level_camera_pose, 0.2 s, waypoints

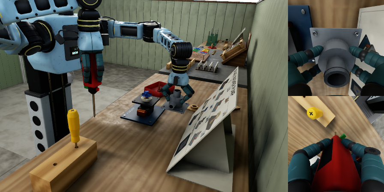R -146 204 614, 1 100 3, -36 -3 93, 17, tips 19 -16 129, 19 17 130, -19 18 130, -19 -17 130. L 157 378 846, 1 100 0, 91 -1 -42, 41, tips 19 29 115, 19 -28 116, -19 -29 116, -19 30 116. Base. Camera 1326, 2 39 92, 100 -5 0
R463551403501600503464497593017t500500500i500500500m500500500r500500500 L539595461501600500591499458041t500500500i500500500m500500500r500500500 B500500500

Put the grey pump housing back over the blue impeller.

R464551403501600504463497593003t499528483i502458468m500457469r500543468 L538587462500600500591500459026t500488496i500517492m500518492r500480491
